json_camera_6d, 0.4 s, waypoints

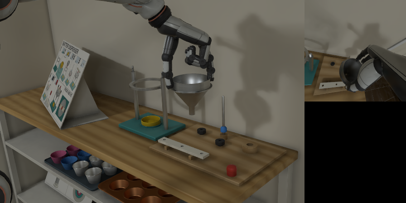R 109 -66 1087, 9 94 33, 95 -18 24, 70, tips 21 6 177, 21 129 178, 9 64 89, -14 61 79, -31 59 72. Camera 539, -8 -94 -33
{"arm": {"position": [0.109, -0.066, 1.087], "rotation": [-0.283, -0.292, 0.914, 0.955, -0.179, 0.238], "gripper": 0.070, "thumb": [0.021, 0.006, 0.177], "index": [0.021, 0.129, 0.178], "middle": [0.009, 0.064, 0.089], "ring": [-0.014, 0.061, 0.079], "little": [-0.031, 0.059, 0.072]}}

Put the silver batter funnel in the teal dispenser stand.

{"arm": {"position": [-0.019, -0.140, 1.167], "rotation": [-0.347, -0.280, 0.895, 0.934, -0.183, 0.306], "gripper": 0.054, "thumb": [0.021, 0.021, 0.177], "index": [0.022, 0.114, 0.179], "middle": [0.009, 0.064, 0.089], "ring": [-0.015, 0.061, 0.079], "little": [-0.030, 0.059, 0.073]}}
